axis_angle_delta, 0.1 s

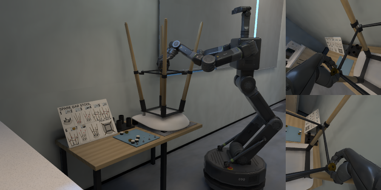R 663 -179 1046, 0 -3 -100, 98 22 -1, 20, tips 9 31 123, 24 65 125, 7 67 125, -9 40 63, -21 39 56. L 632 166 1047, -1 4 -100, -95 -32 0, 18, tips 21 -32 123, 24 -65 125, 5 -66 124, -10 -40 62, -21 -39 56. Base. Camera 554 2114 1266, 12 -97 -21, -99 -13 0

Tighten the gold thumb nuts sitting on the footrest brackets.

right position: 0.1 0.2 0.2; rotation: 0.00 -0.03 -1.00 29.5; gripper: 0.3; thumb: 0.9 2.1 -0.7; index: -0.2 -1.0 -0.3; middle: 0.0 -1.1 -0.4; ring: 0.0 0.0 -0.2; little: 0.0 0.0 -0.1
left position: -0.1 0.1 0.1; rotation: -0.02 0.03 -1.00 29.0; gripper: 0.2; thumb: -0.4 -2.5 -1.1; index: -0.2 1.4 -0.4; middle: 0.0 1.3 -0.5; ring: 0.0 0.0 -0.2; little: 0.0 -0.1 -0.1
base: 0.0 0.0 0.0
